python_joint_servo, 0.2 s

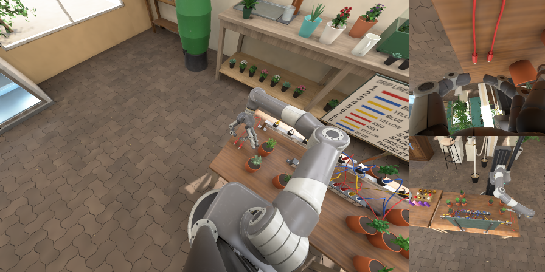R joints 13 88 73 81 164 -114 20, 471 262 64, -59 -7 -81, -12 -98 17, 25, tips 0 -25 158, 30 125 156, 0 23 160, -30 125 156. Torso joints 745. Base. Head 35 61. Camera -6 195 856, 40 28 -87, 57 -82 0
arm.servo_j([0.228, 1.531, 1.273, 1.406, 2.858, -1.993, 0.355])
arm.gripper.move(0.025)
arm.move_thumb(0.000, -0.025, 0.158)
arm.move_index(0.030, 0.125, 0.156)
arm.move_middle(0.000, 0.023, 0.160)
arm.move_ring(-0.030, 0.125, 0.156)
torso.move(0.745)
base.move(0.000, 0.000, 0.000)
head.move(0.612, 1.061)

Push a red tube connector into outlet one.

arm.servo_j([0.215, 1.627, 1.315, 1.334, 2.864, -2.099, 0.384])
arm.gripper.move(0.024)
arm.move_thumb(0.000, -0.026, 0.158)
arm.move_ring(-0.030, 0.125, 0.157)
torso.move(0.743)
